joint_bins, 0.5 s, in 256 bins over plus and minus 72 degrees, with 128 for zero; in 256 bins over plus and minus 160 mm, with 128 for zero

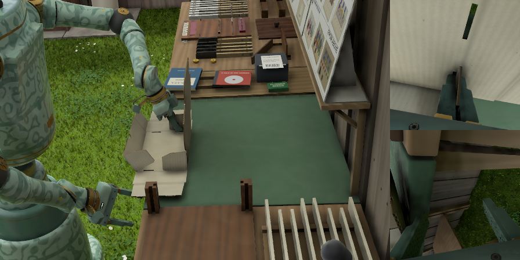R joints 51 64 -105 109 -39 -43 24, 435 -264 754, 79 33 -52, -36 -44 -82, 76. L joints 83 23 -104 92 70 -77 103, 548 87 818, 42 -1 -91, 2 100 0, 2. Torso joints 314. Base. Camera 731 -1510 1759, -7 86 -51, 100 4 -7

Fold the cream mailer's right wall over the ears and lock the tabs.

126 117 137 152 163 63 108 176 128 128 128 128 128 128 128 0 127 128 128 128
